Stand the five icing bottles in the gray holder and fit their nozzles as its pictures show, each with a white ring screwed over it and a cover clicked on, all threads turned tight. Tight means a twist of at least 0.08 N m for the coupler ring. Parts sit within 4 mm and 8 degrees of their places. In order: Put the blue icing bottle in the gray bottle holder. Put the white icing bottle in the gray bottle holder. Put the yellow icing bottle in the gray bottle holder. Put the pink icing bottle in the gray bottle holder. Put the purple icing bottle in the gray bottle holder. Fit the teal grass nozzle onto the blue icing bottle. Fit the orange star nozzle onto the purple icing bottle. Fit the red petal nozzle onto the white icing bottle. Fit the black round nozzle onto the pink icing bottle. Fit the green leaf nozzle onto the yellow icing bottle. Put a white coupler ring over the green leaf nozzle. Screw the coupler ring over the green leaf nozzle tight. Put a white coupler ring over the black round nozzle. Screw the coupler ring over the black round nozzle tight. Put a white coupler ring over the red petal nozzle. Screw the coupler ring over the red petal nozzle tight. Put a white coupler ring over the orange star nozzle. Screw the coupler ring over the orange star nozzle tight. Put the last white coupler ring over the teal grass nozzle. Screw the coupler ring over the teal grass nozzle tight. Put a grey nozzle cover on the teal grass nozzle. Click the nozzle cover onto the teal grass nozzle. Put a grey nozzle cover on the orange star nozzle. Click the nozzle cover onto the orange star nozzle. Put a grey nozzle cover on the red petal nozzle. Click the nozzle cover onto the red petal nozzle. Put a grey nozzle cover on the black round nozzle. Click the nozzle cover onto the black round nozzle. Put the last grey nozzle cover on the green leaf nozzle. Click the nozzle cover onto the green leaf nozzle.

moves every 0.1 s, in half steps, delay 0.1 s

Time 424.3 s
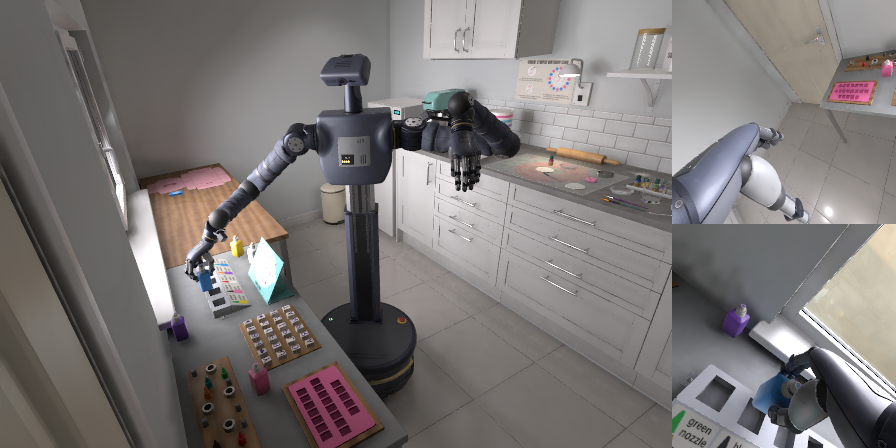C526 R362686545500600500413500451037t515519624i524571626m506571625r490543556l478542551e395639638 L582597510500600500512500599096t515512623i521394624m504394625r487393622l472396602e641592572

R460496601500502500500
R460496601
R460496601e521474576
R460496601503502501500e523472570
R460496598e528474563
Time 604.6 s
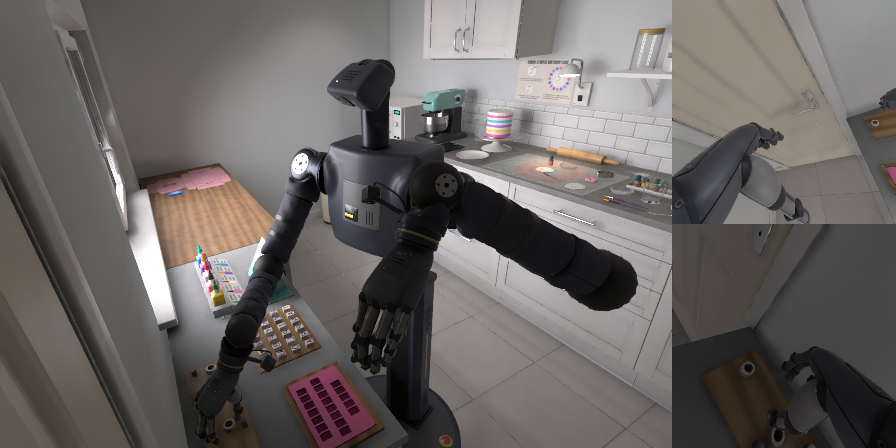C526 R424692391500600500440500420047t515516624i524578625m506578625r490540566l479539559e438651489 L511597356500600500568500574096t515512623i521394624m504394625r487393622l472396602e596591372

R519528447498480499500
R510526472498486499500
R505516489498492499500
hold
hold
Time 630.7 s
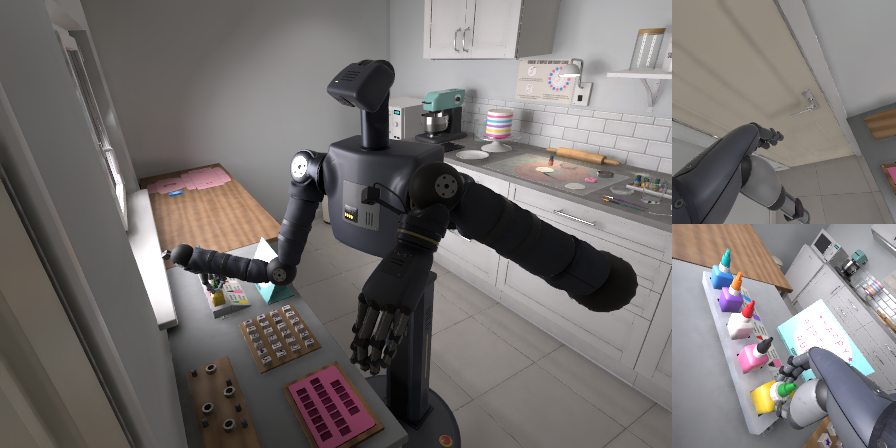C526 R378691528500600500542500591021t509529624i524564625m507566625r490543556l478542551e446659499 L511597355500600500568500574096t515512623i521394624m504394625r487393622l472396602e596591371

Rt514520494m499490496
Rt512517495i498493498m499491497
Rt502508498i499497499m500496498
R502500501500504500500t496500500i500501500m501500500e497494486
R502498501t497498500i500502500m500502500e498492480
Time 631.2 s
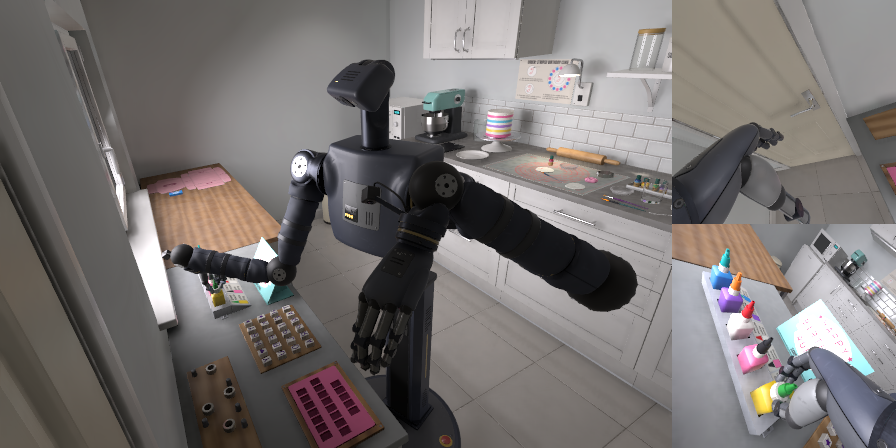C526 R378691528500600500543500590022t513528624i524564625m506566625r490543556l478542551e446659499 L511597355500600500568500574096t515512623i521394624m504394625r487393622l472396602e596591371

R501496498500500500500t499498499i500504500m500503500e499494482
R500498500500494500500t500497499i500504500m500504500e504500491
R500498500500486500500t502490500i500510500m500510500r500499504l500499503
R500500500500454500500t503490501i500509501
R499500502500416500500t503493501r500498507l501498506e571536548
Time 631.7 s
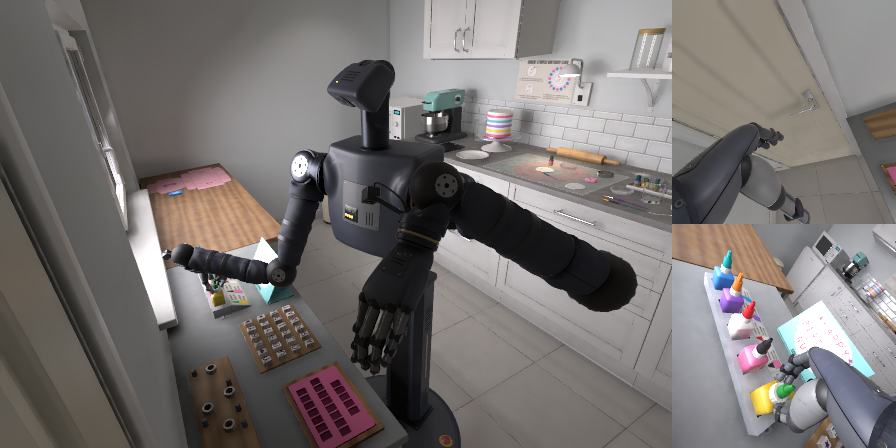C526 R378690528500600500539500592033t511523624i524570625m507572625r490542556l478542551e447658496 L511597355500600500568500574096t515512623i521394624m504394625r487393622l472396602e596591371

R502500501500396500500t503497500i500503500l500499503e585542576
R502500501500392500500r500500504l500500503
R500500500499392502500r500500502l500500502e576524605
R497498501499392502500i499501500r500500502e559510665
R497498501499390502500e536482718
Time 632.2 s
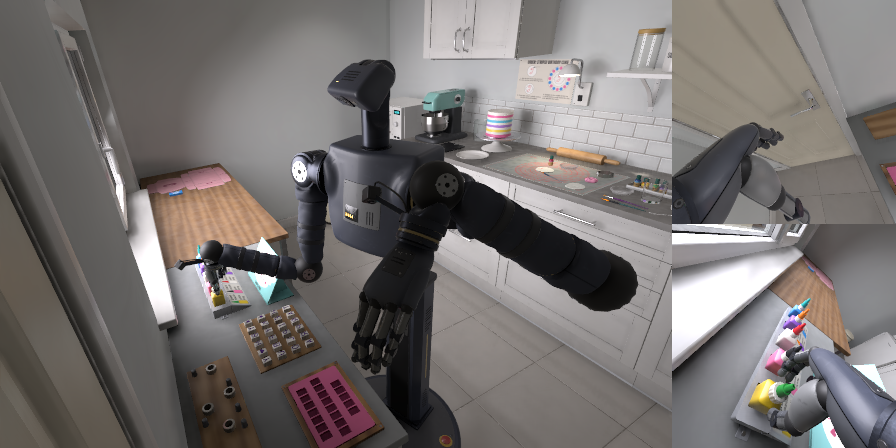C526 R378690528500600500450500586047t515516624i524577625m507578625r490541564l478540557e467667516 L511597355500600500568500574096t515512623i521394624m504394625r487393622l472396602e596591371

R502500501498390499500r500500502l501500501e523454707
R502502501499392497500
R500498500498396499500
R499482497497424501500l500499501
R498466499497458501500
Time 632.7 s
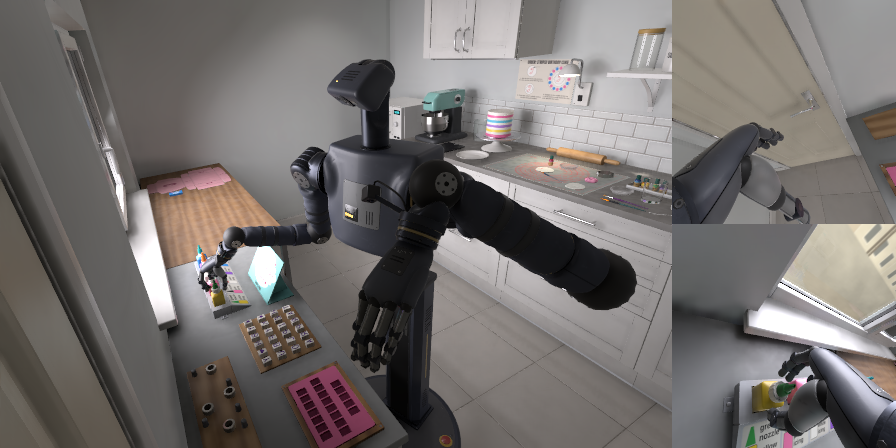C526 R378691529501600502400501501047t515516624i523578625m507578625r490541566l479540559e473656564 L511597356500600500568500574096t515512623i521394624m504394625r487393622l472396602e596591371

R497444501497470501500
R500428500498470499500
R506436481498466499500e468458543
R514458458498464499500
R521484431500466500500
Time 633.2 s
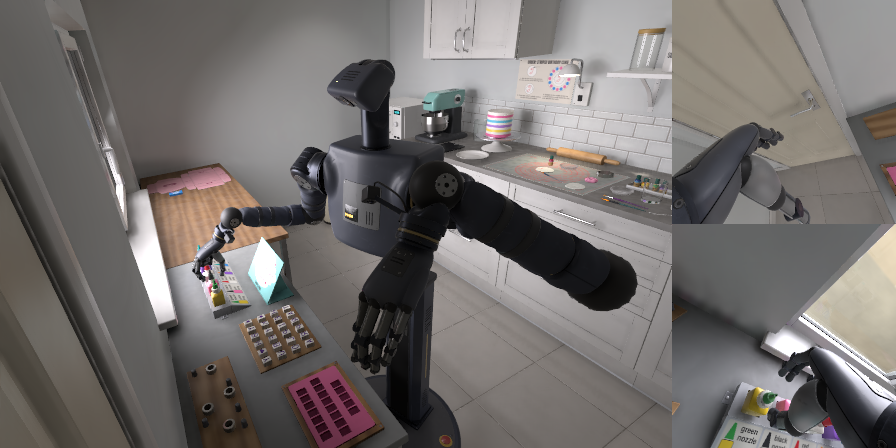C526 R379676526500600500406500465047t515516624i523578625m507578625r490541566l478539559e467644578 L511597356500600500568500574096t515512623i521394624m504394625r487393622l472396602e596591371

R528504410500466500500
R531512398500466500500
R532516396500466500500
R533518399498464499500
R533520399498464499500
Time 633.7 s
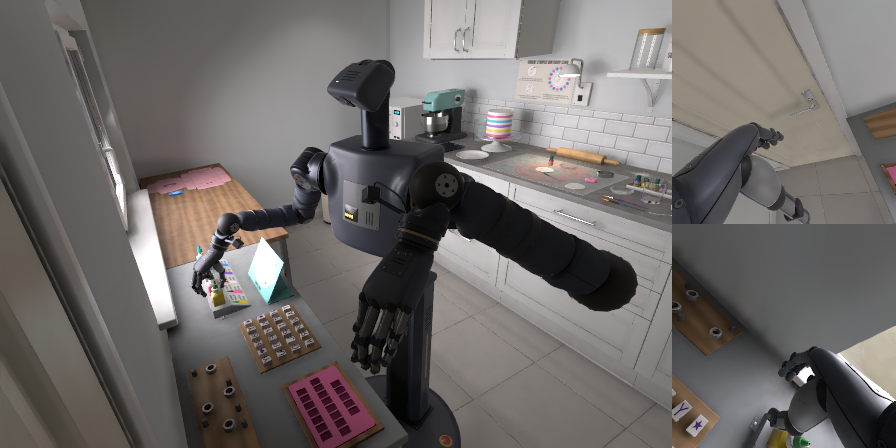C526 R387676502500600501423500436047t515516624i523578625m507578625r490541566l478539559e457644576 L511597355500600500568500574096t515512623i521394624m504394625r487393622l472396602e596591371

R534520397498466499500
R532520396498466499500
R531520398500466500500
R531520398500466500500e461524435
R534518397498466499500e467526427
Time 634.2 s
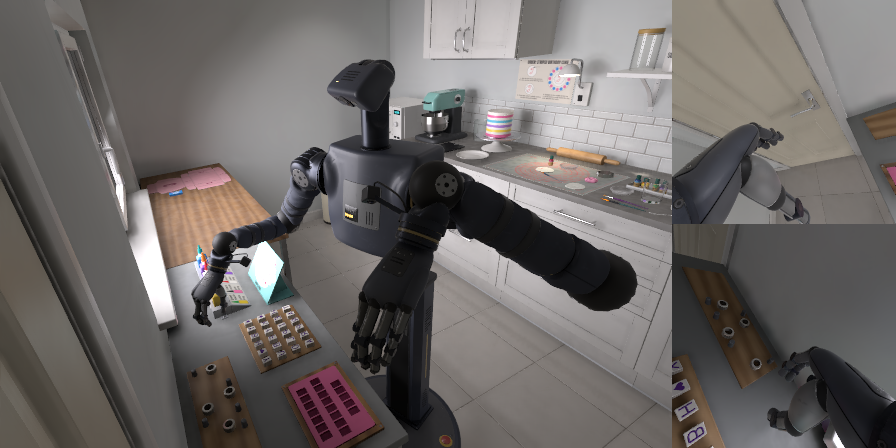C526 R395681477500600501446500416047t515516624i523578625m507578625r490541566l478539559e444648564 L511597356500600500568500574096t515512623i521394624m504394625r487393622l472396602e596591371

R534518397498464499500e468522423
R532520396498464499500
R532520396498466499500
R534518397498466499500
R533518399498466499500
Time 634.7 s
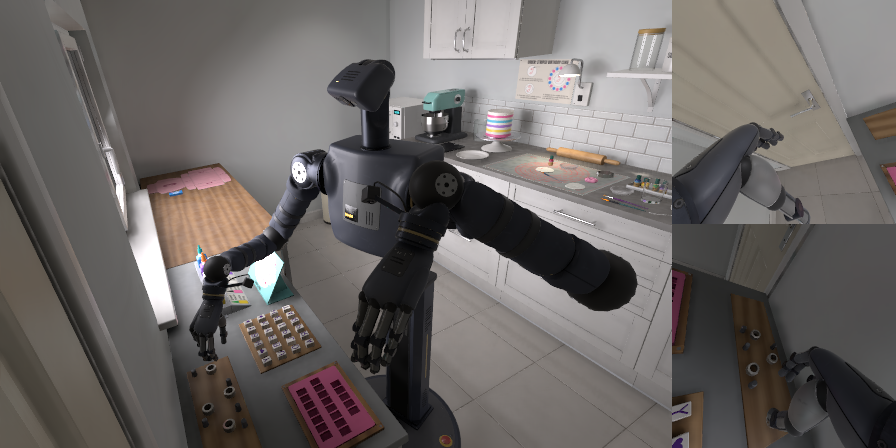C526 R405687445500600501480501402047t515516624i523578625m507578625r490541566l478539559e435654542 L511597356500600500568500574096t515512623i521394624m504394625r487393622l472396602e596591371

R533520399498466499500
R533520399499464502500
R531520404499464502500
R529524414498466499500
R521526437498472499500
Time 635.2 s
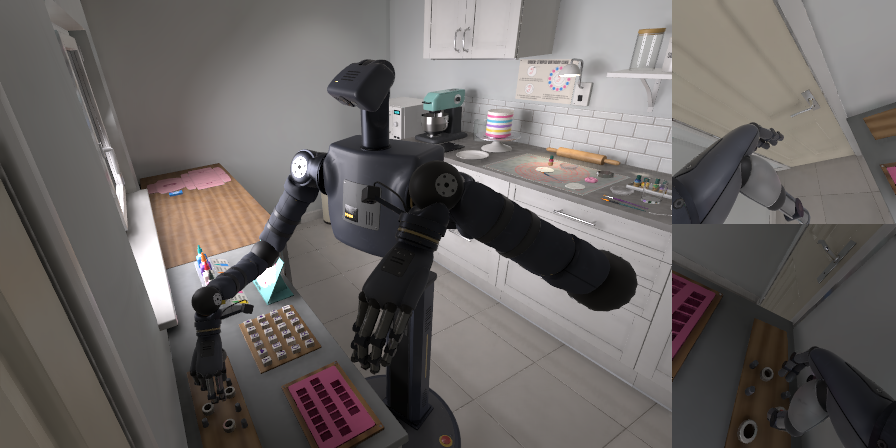C526 R413692420500600501511501401047t515516624i523578625m507578625r490541566l478539559e430654515 L511597356500600500568500574096t515512623i521394624m504394625r487393622l472396602e596591371

R512526464498480499500
R505516485498490499500
R501506498
hold
R499500502500500500500
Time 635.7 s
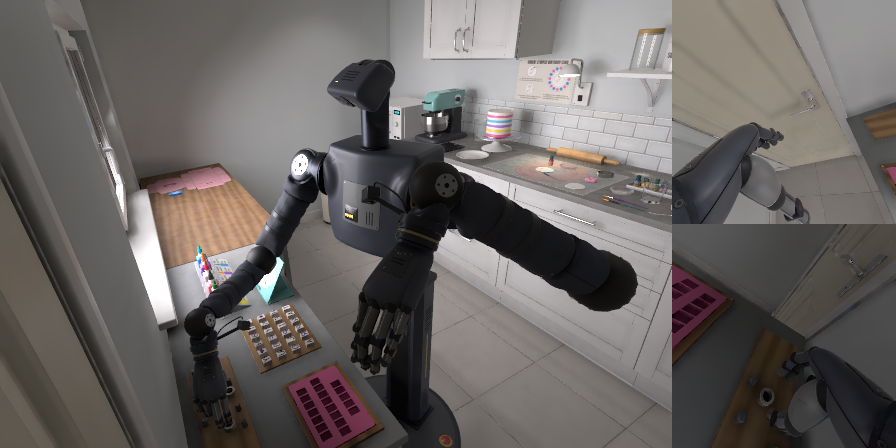C526 R417698407500600500530500405047t515516624i523578625m507578625r490541566l478539559e430652505 L511597356500600500568500574096t515512623i521394624m504394625r487393622l472396602e596591371

R500500500
Rt500502500i500498500m500497500
R502516501t500505500i500495500m500495500
R503536499m500495500
R503546499t500504500i500496500m500495500
R500542500t500503500i500496500m500495500
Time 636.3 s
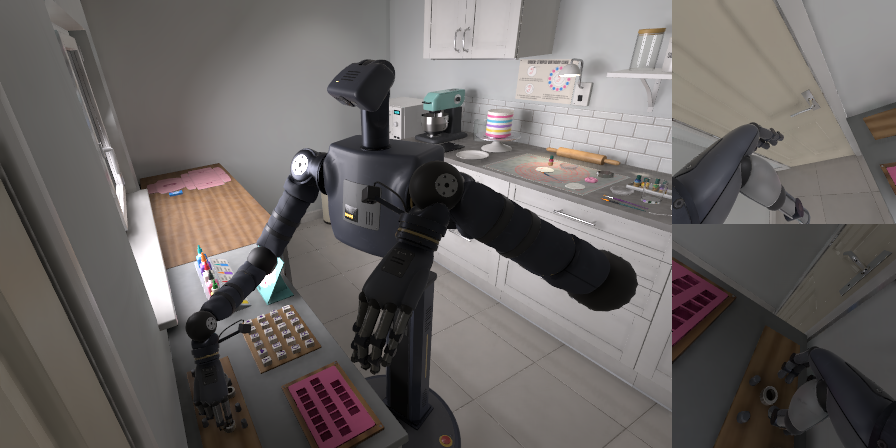C526 R418702407500600500530500405039t515519624i523574625m507574625r490541566l478539559e431652504 L511597356500600500568500574096t515512623i521394624m504394625r487393622l472396602e596591371

R500534500t500503500i500496500m500495500
R500522500t500503500i500496500m500495500
R500510500t500504500i500496500m500495500
Rt500504500i500496500m500495500
Rt500504500i500496500m500495500
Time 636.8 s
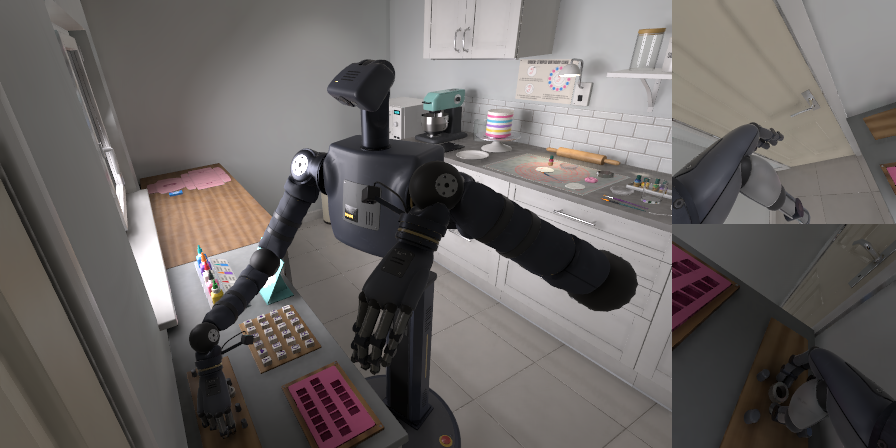C526 R418710407500600500530500405029t515524624i523568625m506566625r490541566l478539559e433653503 L511597356500600500568500574096t515512623i521394624m504394625r487393622l472396602e596591371

Rt500499500i500496500m500499500
Ri500496500
Rt500502500i501500500m500498499
R500488500t501509498i500499499m500495498r500500499l501500499
R500470500500504500500t501512498i500498499r500500497l501500497
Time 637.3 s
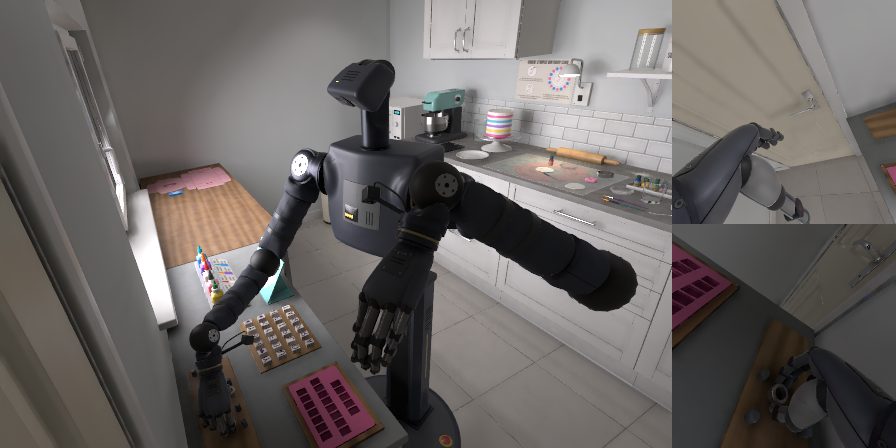C526 R418710407500600500530500405026t515523624i524564625m507564625r490541566l478539559e433653503 L511597356500600500568500574096t515512623i521394624m504394625r487393622l472396602e596591371

R499444502500508500500i499496499m499495498
R501424503500508500500m499494498r500500497
R498408506500508500500t500510498i499495499r500500497l501501497e487494510
R496400509500508500500t501511498
R491406526500510500500t501512497i499495498m500493497r500500497
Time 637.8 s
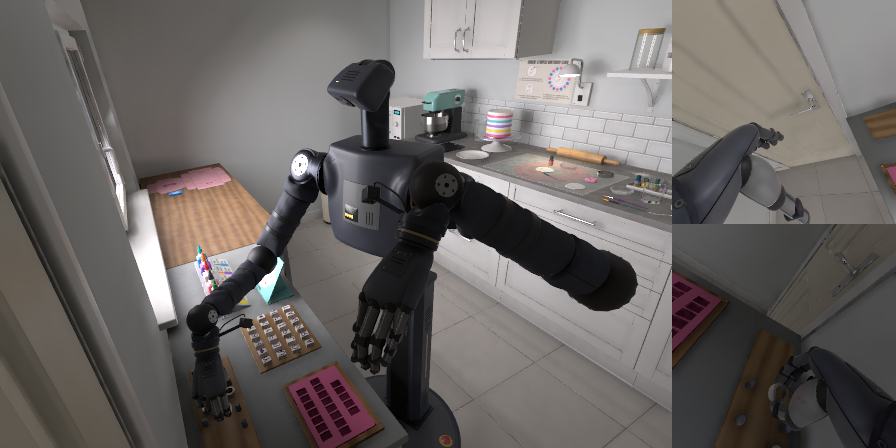C526 R417693408500600500525500403023t515526624i524564625m506563625r490541562l479539556e430652506 L511597356500600500568500574096t515512623i521394624m504394625r487393622l472396602e596591371

R484416547500510500500t501514496i499494498r500500497l500500498
R476438570500508500500m500492497l500500498
R469460587501508498500r500501497l500500498
R467474595501510498500l500501498
R467480597501510498500
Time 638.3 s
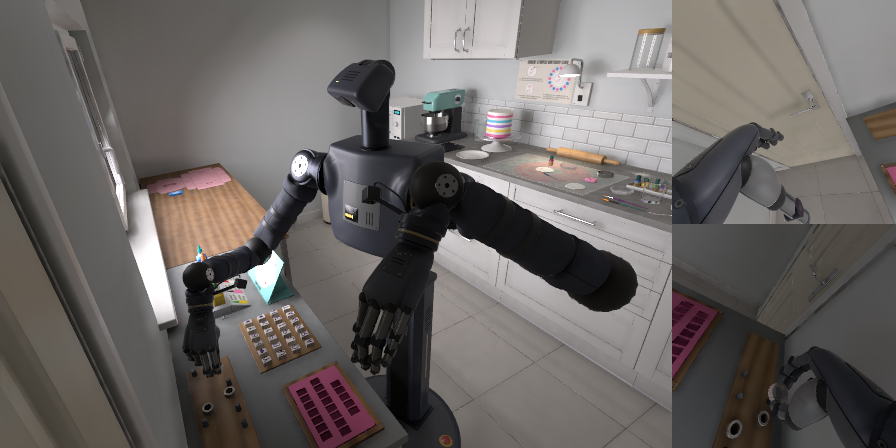C526 R412673423500600499516500401022t516526624i523564625m506563625r490541558l479540553e425650519 L511597355500600500568500574096t515512623i521394624m504394625r487393622l472396602e596591371

R467484597502508501500
R466486599502508501500t500513497r499501499l500501499e503482589
R466492599501508498500
R466496599501508498500
R466496599500510500500
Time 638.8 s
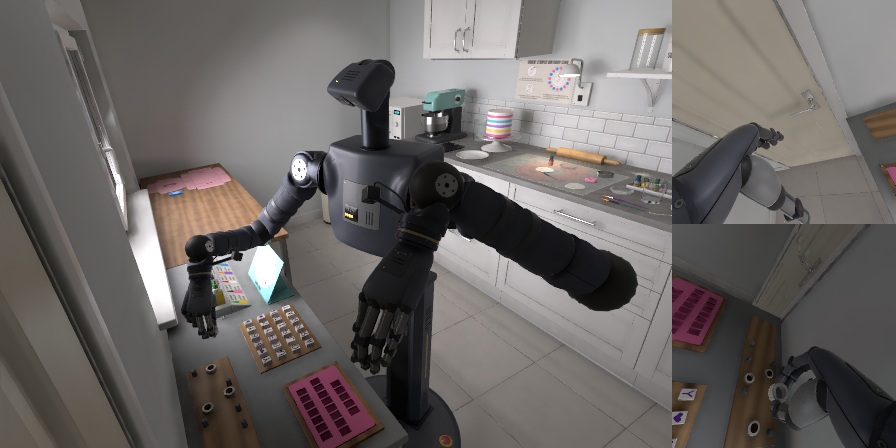C526 R403669450500600500507500400022t515526624i523564625m506563625r490542556l478541551e424645544 L511597356500600500568500574096t515512623i521394624m504394625r487393622l472396602e596591371

R464498598500510500500
R466498599503508499500e526472575
R466498599503508499500
R467498597502510501500
R466500599500510500500
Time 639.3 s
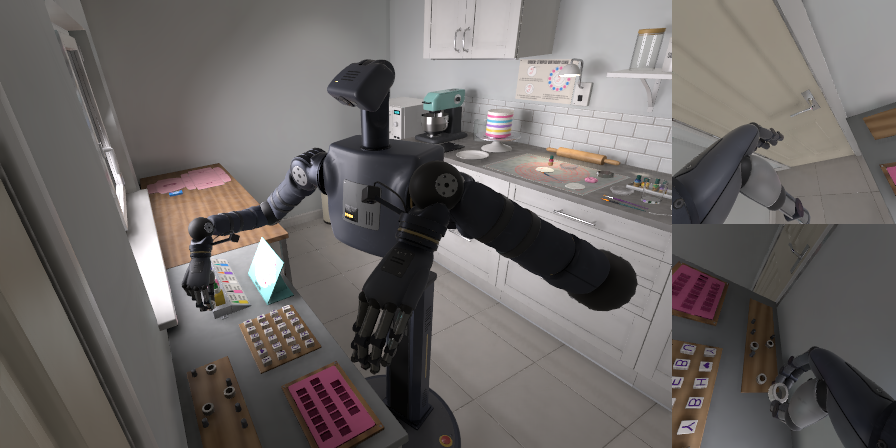C526 R393668478500600500498500400022t515526624i523564625m506563625r490542556l478542551e431637567 L511597356500600500568500574096t515512623i521394624m504394625r487393622l472396602e596591371

R466500599500508500500
R466498599502508501500
R464498598503510499500
R466500599503510499500
R467504597502510501500
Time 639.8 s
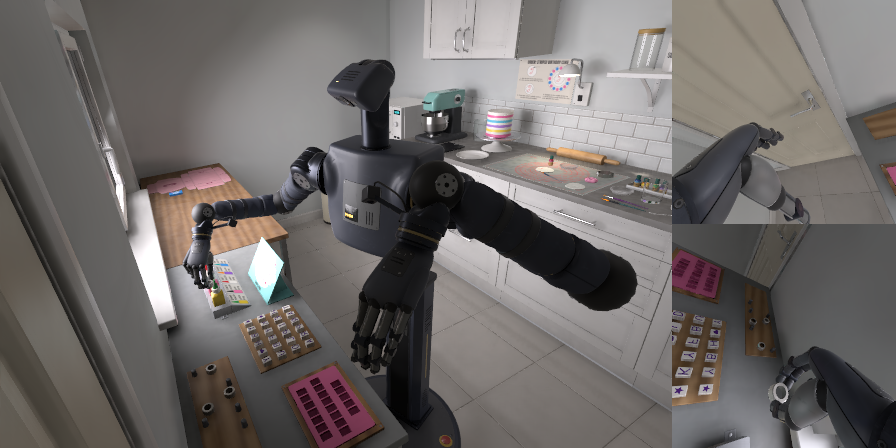C526 R384667502500600499490499400022t515526624i523564625m506563625r490542556l478542551e442633579 L511597356500600500568500574096t515512623i521394624m504394625r487393622l472396602e596591371

R467510597500508500500
R467514597500508500500
R465518596502510501500
R469522591503510499500
R472522579501508498500
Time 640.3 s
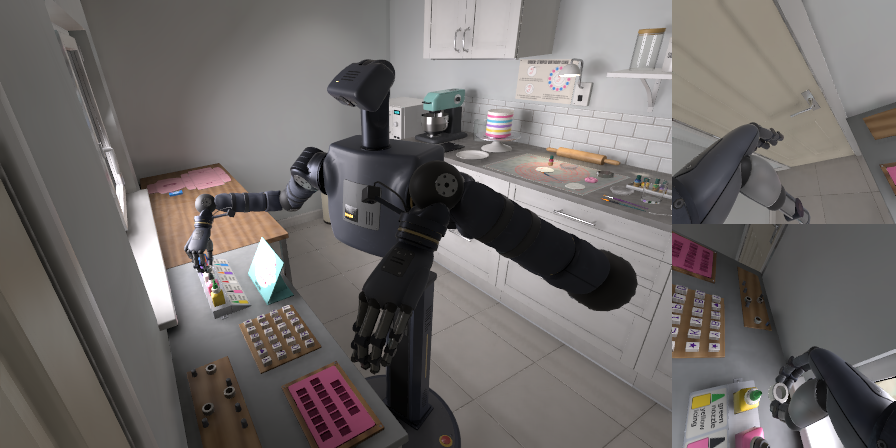C526 R374670532500600499480499402022t515526624i523564625m506563625r490542556l478542551e449633583 L511597356500600500568500574096t515512623i521394624m504394625r487393622l472396602e596591371

R480524557502506501500
R488526532502506501500
R496518514
hold
hold
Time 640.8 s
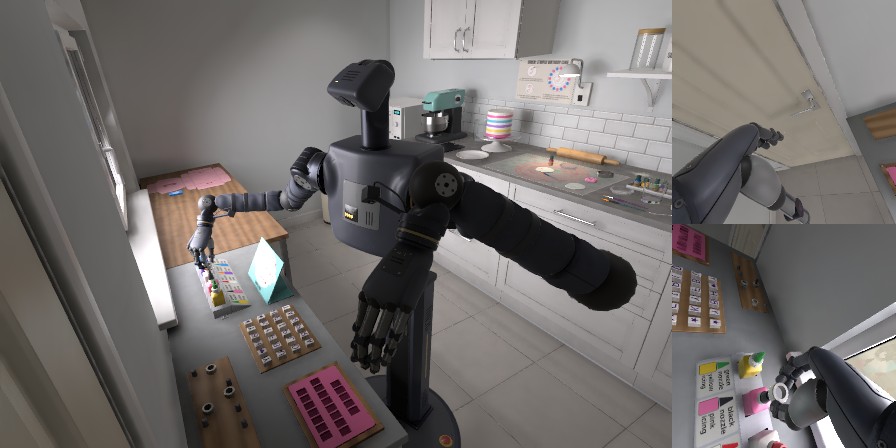C526 R369676546500600500474500403022t515526624i523564625m506563625r490542556l478542551e449633583 L511597356500600500568500574096t515512623i521394624m504394625r487393622l472396602e596591371

hold
hold
hold
R498498499t499514497r500501499
hold
hold
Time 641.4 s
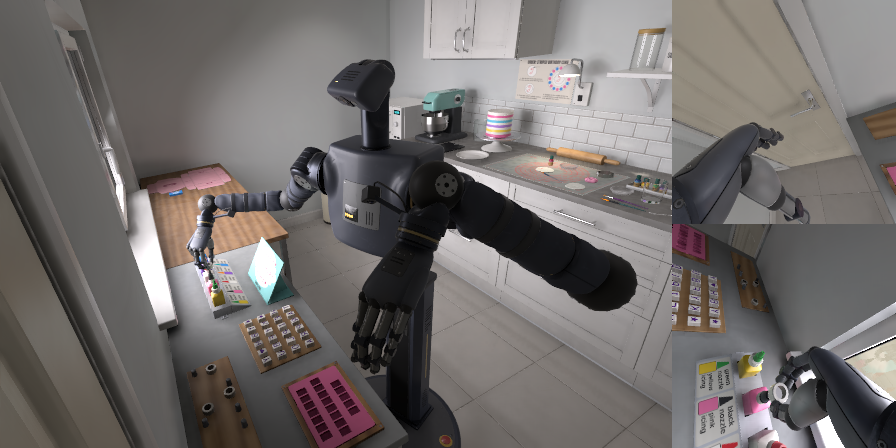C526 R369676546500600500474500403022t515526624i523564625m506563625r490543556l478542550e449633583 L511597356500600500568500574096t515512623i521394624m504394625r487393622l472396602e596591371

hold
R501510498
R500520496
R500528496
R501530498
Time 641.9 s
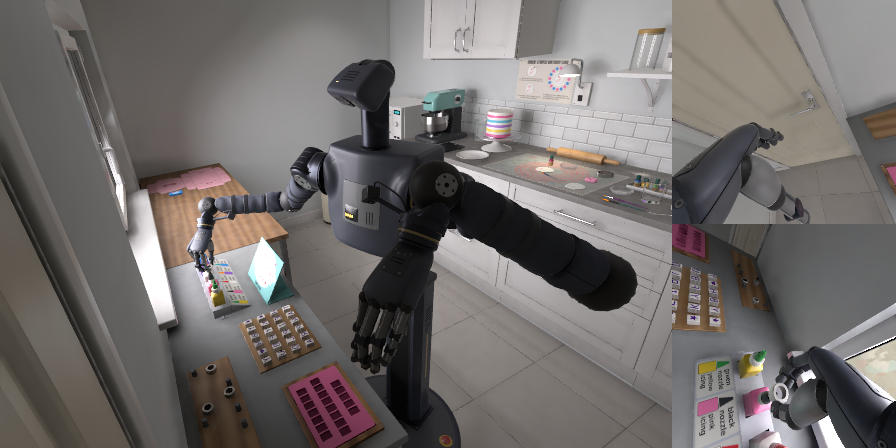C526 R369679545500600500474500403022t514526624i523564625m506563625r490543556l478542550e449633582 L511597356500600500568500574096t515512623i521394624m504394625r487393622l472396602e596591371

R501530498
R500526500
R502522501
R500518500
R500514500t502514496
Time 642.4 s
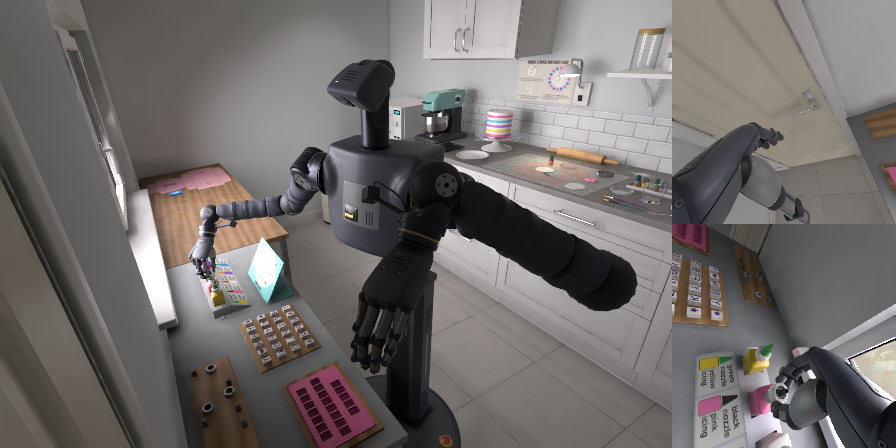C526 R369687545500600500474500403022t514526624i523564625m506563625r490543556l478542550e449636581 L511597356500600500568500574096t515512623i521394624m504394625r487393622l472396602e596591371

R500512500
R500510500
R500506500500502500500
R500502500500516500500
R500502500500534500500
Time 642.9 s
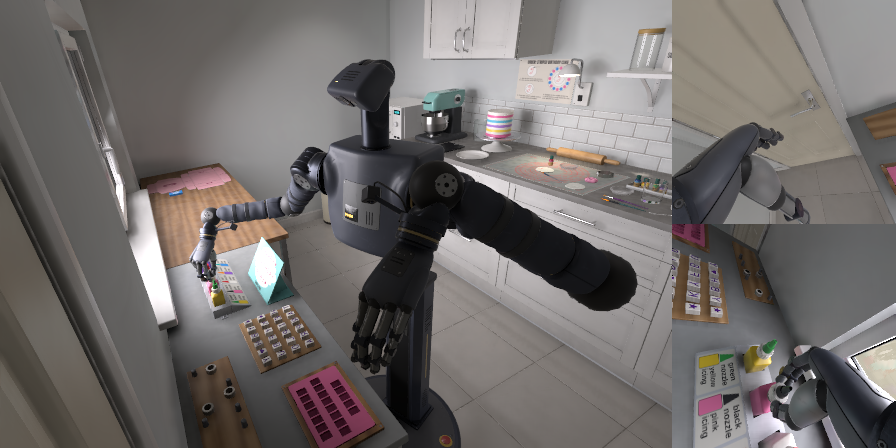C526 R369689545500600500472500404022t515526624i524564625m506563625r490543556l478542550e449637580 L511597356500600500568500574096t515512623i521394624m504394625r487393622l472396602e596591371

R500504500500560500500
R502504501500584500500
R502502501500598500500e570540480
R500502500500606500500
R500504500500610500500e548568429
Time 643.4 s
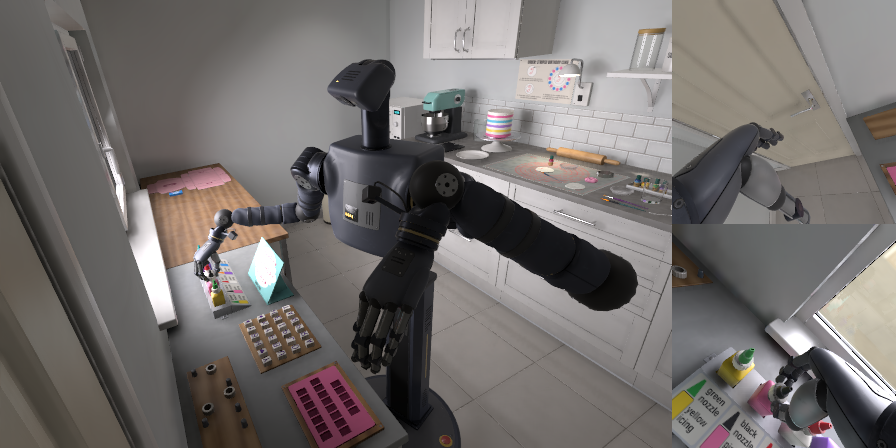C526 R369689545500600500422500437022t514526624i523564625m506563625r490543556l478542550e463643578 L511597356500600500568500574096t515512623i521394624m504394625r487393622l472396602e596591371

R500502500502610501500
R501502498502610501500
R498502499500610500500
R498502499500610500500
R500502500501612498500
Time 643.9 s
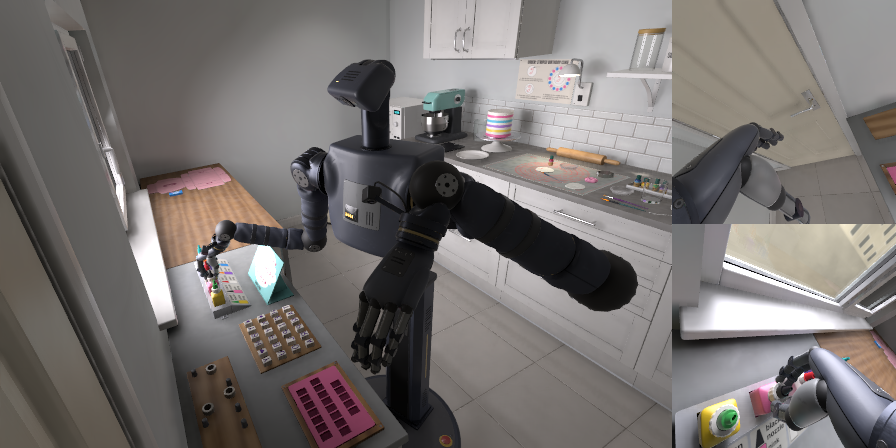C526 R369689546500600499406500535022t514526624i524564625m506563625r490543556l478542550e469661553 L511597356500600500568500574096t515512623i521394624m504394625r487393622l472396602e596591371

R501502498501612498500
R501502498501610498500e427498398
R501502498501610498500
R501502498501608498500
R501502498501602498500
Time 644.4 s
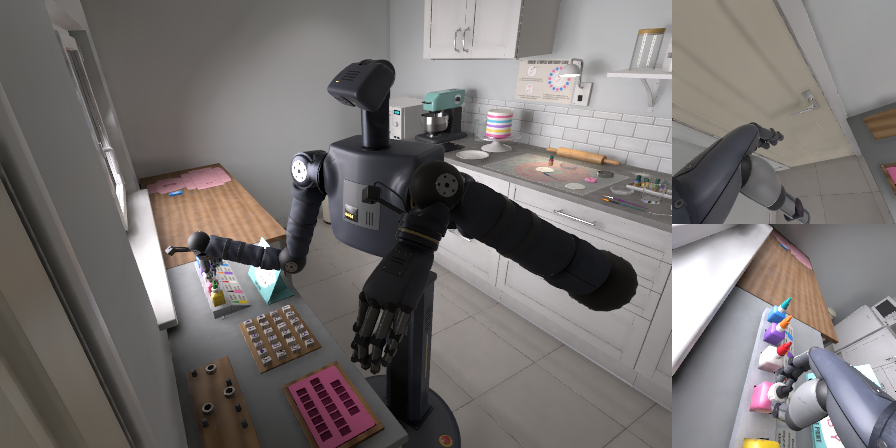C526 R369689546499600499484501599022t515526624i524564625m506563625r490543556l478542550e452664523 L511597356500600500568500574096t515512623i521394624m504394625r487393622l472396602e596591371

R501500498501590498500e421458437
R501500498501554498500
R501500498501518498500
hold
hold
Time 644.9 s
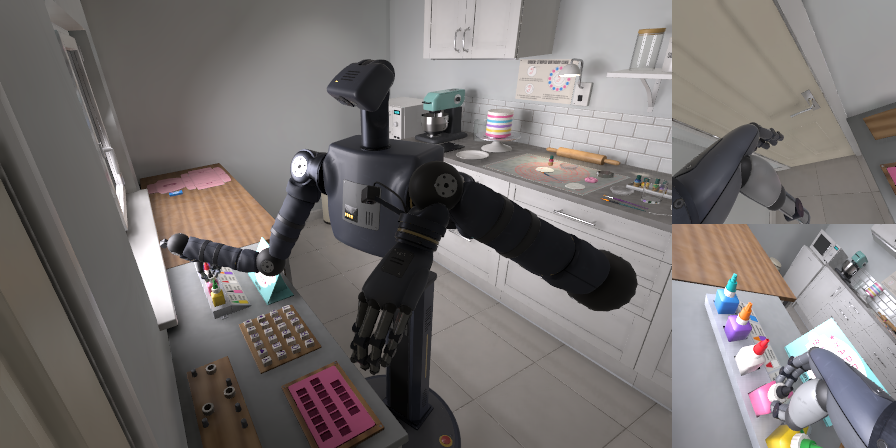C526 R369689545500600500545500589022t515526624i524564625m506563625r490543556l478542550e437657510 L511597356500600500568500574096t515512623i521394624m504394625r487393622l472396602e596591371

hold
R498502499t501510498i499496499m500494498
R498502499500498500500t500504499i500499499m500498499
R499500497498492499500t500499500i500501500m500501500
R501502498498482499500t500498500i500502500m500502500
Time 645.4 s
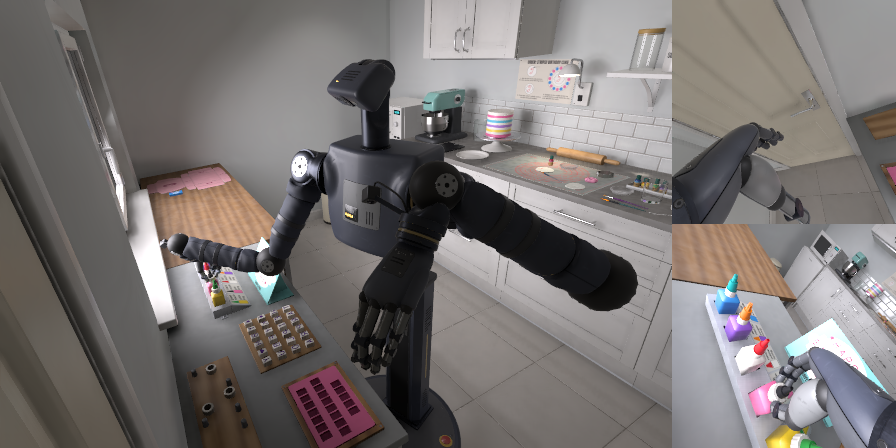C526 R369689545500600500543500590023t515526624i524565625m506564625r490543556l478542550e436657510 L511597356500600500568500574096t515512623i521394624m504394625r487393622l472396602e596591371

R500502500500448500500t500496500i500503500m500503500
R500500500500414500500t500496500i500504500m500504500
R502500501500398500500
R502500501499392502500t500499500
R499498502499392502500i500501500m500504500r500498502l500499502e582518603
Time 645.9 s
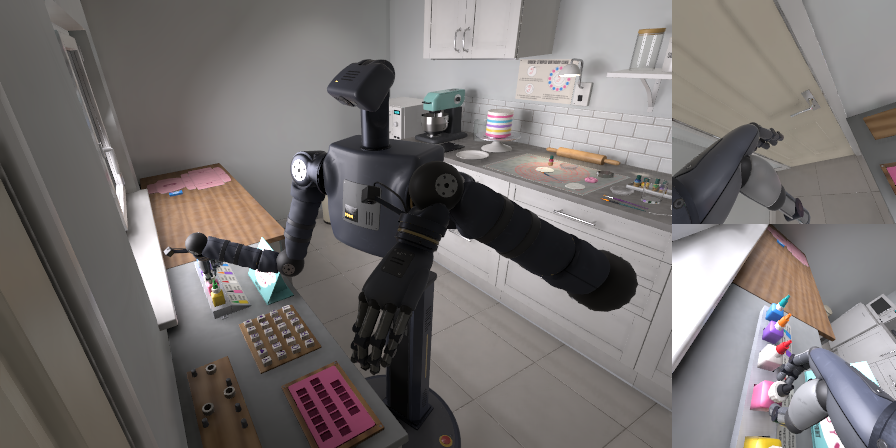C526 R369690545501600500477500597032t515521624i524569625m506568625r490543556l478542550e450664518 L511597355500600500568500574096t515512623i521394624m504394625r487393622l472396602e596591371

R499500502499392502500i500502500r500499504l500498505e571500631
R499500502500392500500r500497505l500499504
R501500503500392500500r500499506l501499506e548470626
R499498502497392501500r500500504
R499498502497390501500r500500504l501499504
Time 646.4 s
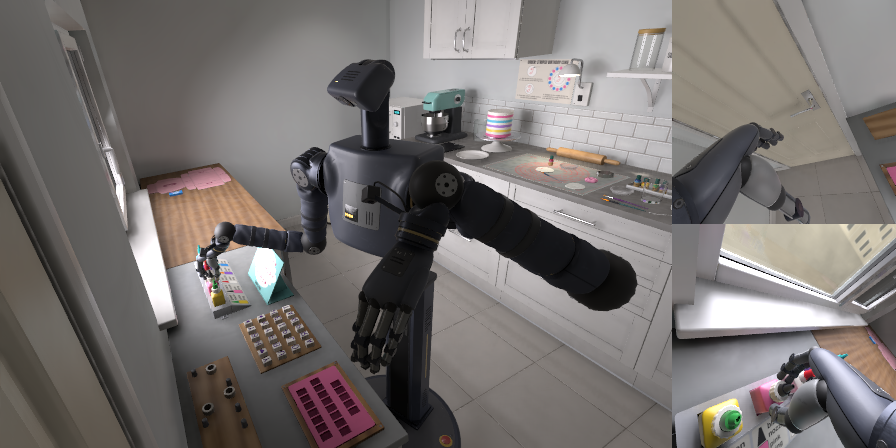C526 R369690545501600501408500539035t515521624i524571625m506572625r490540561l478540555e468662550 L511597356500600500568500574096t515512623i521394624m504394625r487393622l472396602e596591371

R499498502497392501500l500500502
R498498504498392499500r500500502e471420601
R497500503498392499500
R495498502497392501500r500500501e432440547
R495498502497396501500
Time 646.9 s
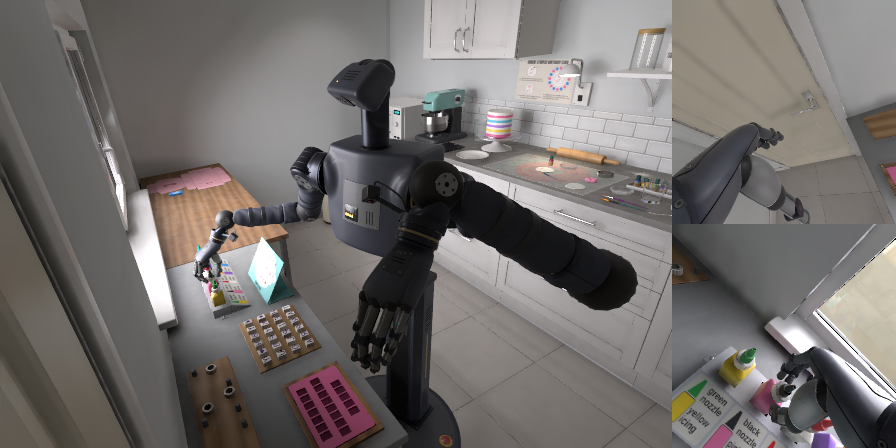C526 R370690545500600501427501432035t515521624i524571625m506572625r490540566l478539559e464643579 L511597356500600500568500574096t515512623i521394624m504394625r487393622l472396602e596591371

R495496502498404499500
R497496503498440499500
hold
hold
hold
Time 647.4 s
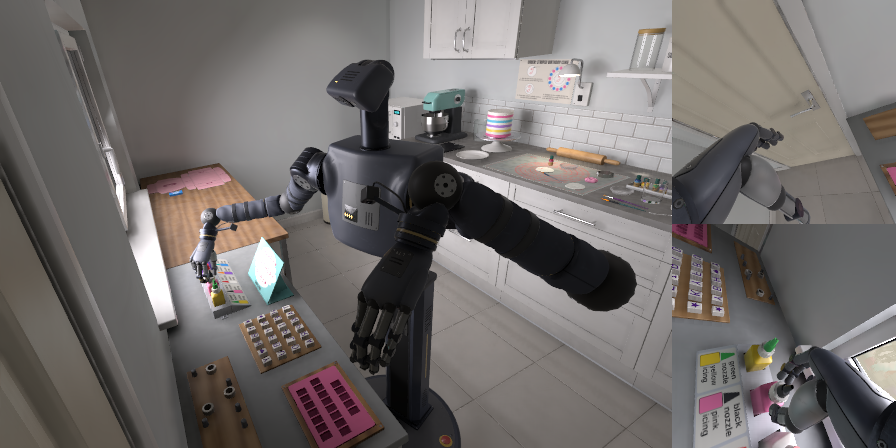C526 R369690545500600500475500403035t515521624i524571625m506572625r490540566l478539559e449635581 L511597356500600500568500574096t515512623i521394624m504394625r487393622l472396602e596591371

hold
hold
R498502499
hold
hold
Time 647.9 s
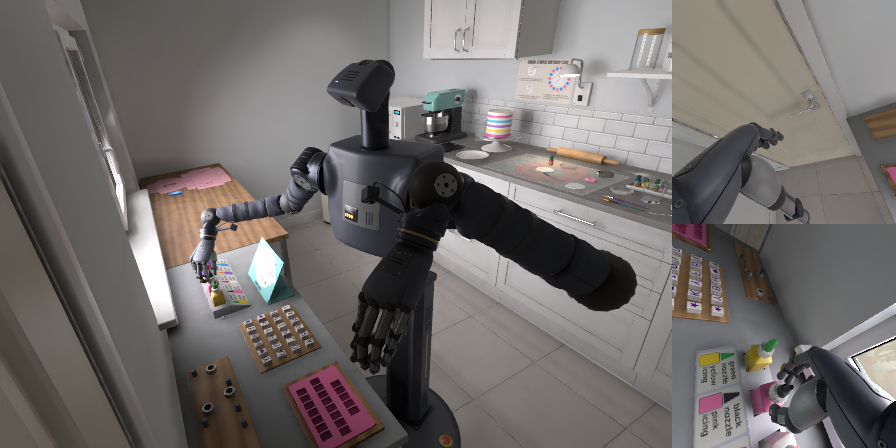C526 R369690545500600500475500403035t515521624i524571625m506572625r490540566l478539559e449635581 L511597356500600500568500574096t515512623i521394624m504394625r487393622l472396602e596591371

hold
Rt500504501i500497501m500495500
R499500502500502500500
R499500502500504500500t500505500i500496500m500495500
R502500501500504500500t500502500i500498500m500499500
R502500501500510500500t501510498i499494499m500495499r500500499
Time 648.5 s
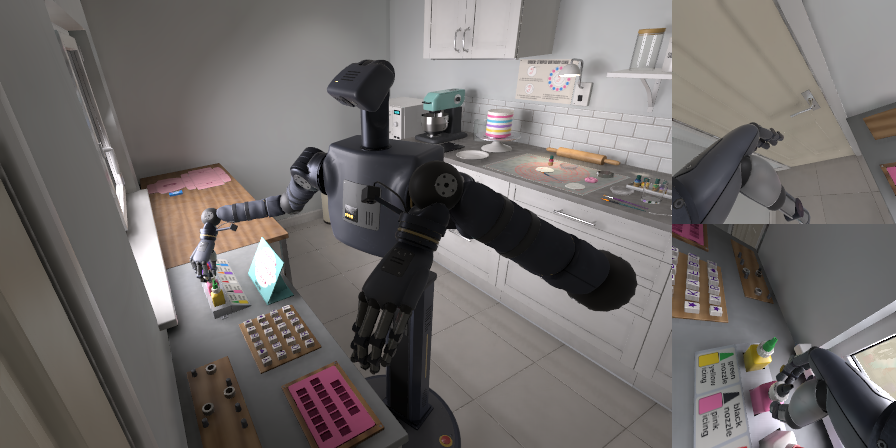C526 R369690546500600500473500404027t515526625i524568625m506567625r490540566l478539559e449635581 L511597356500600500568500574096t515512623i521394624m504394625r487393622l472396602e596591371

R500500500500522500500t502519495i499490498m500491497r500500497l501500497
R500500500500552500500t502517495i499492498
R502500501500584500500t502517495i499491498m500491497r500500497
R503500499500598500500r500500497l501501498e574538486
R501500498500602500500t502517495l501501498
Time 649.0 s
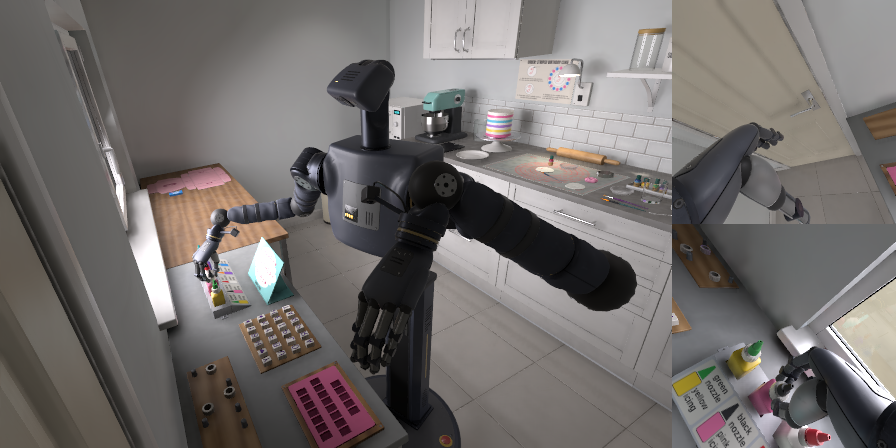C526 R369690546501600500431500428022t515529624i524566625m506566625r490540563l479539556e459639582 L511597356500600500568500574096t515512623i521394624m504394625r487393622l472396602e596591371

R499500497500606500500r500500497l500500498e551566439
R501500498502608501500t502515496i499492498m499492497r500500497l500500498
R501500498502610501500t501513497i499494498m500494498l500500498
R498500499500610500500t501511497r500501497l500501498
R498500499501610498500t501510497i499495498m500495498l500501498
